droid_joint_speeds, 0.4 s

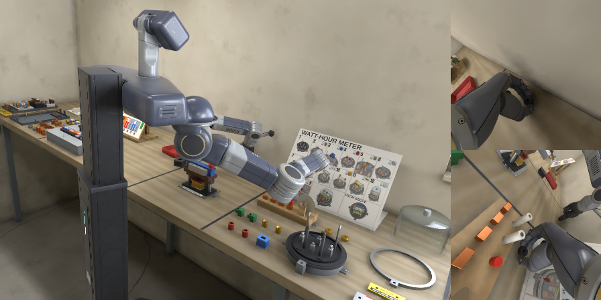R joints 30 68 -77 50 103 -77 -98, 583 -136 17, 18 6 -98, -30 95 0, 18, tips 15 27 124, 24 60 125, 7 59 125, -10 41 65, -21 39 58. L joints 13 73 -83 40 36 -87 110, 674 245 17, 10 -2 -99, -22 -97 0, 17, tips 15 -29 124, 24 -62 125, 6 -61 125, -10 -40 65, -21 -39 58. Torso joints 584. Base. Camera -368 -992 658, 55 76 -34, 82 -56 9

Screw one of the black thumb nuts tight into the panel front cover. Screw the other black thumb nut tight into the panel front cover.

[0.00, 0.00, 0.00, 0.00, 0.00, 0.00, 0.00, 0.98, 0.000, 0.003, -0.001, 0.000, -0.003, 0.000, -0.002, -0.003, -0.002, 0.000, 0.000, -0.006, -0.001, 0.000, -0.007, 0.00, 0.00, 0.00, 0.00, 0.00, 0.00, 0.00, 0.98, 0.001, -0.006, -0.002, -0.002, 0.010, -0.005, -0.002, 0.009, -0.004, 0.000, 0.000, -0.007, 0.000, -0.002, -0.006, 0.000, 0.000, 0.000, 0.000]
